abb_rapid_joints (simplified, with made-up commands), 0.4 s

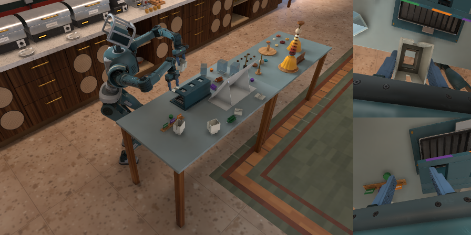R joints 112 50 -99 109 -80 95 -76, 439 -223 182, 8 -8 -99, 71 70 0, 68. L joints 109 24 -90 85 103 -83 16, 515 39 236, 18 -21 -96, -73 -68 1, 55. Torso joints 292. Base. Camera 415 -1933 1362, 2 75 -66, 100 -4 -2
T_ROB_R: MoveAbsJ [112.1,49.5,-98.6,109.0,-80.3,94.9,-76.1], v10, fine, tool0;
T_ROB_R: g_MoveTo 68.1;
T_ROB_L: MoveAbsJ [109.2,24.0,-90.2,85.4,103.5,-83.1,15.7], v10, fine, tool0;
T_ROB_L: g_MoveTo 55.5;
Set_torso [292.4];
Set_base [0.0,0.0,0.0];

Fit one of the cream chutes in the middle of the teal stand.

T_ROB_R: MoveAbsJ [113.6,66.0,-98.2,114.4,-76.7,98.8,-86.4], v300, fine, tool0;
T_ROB_L: MoveAbsJ [108.4,6.1,-89.7,65.6,101.2,-77.6,13.6], v300, fine, tool0;
T_ROB_L: g_MoveTo 51.0;
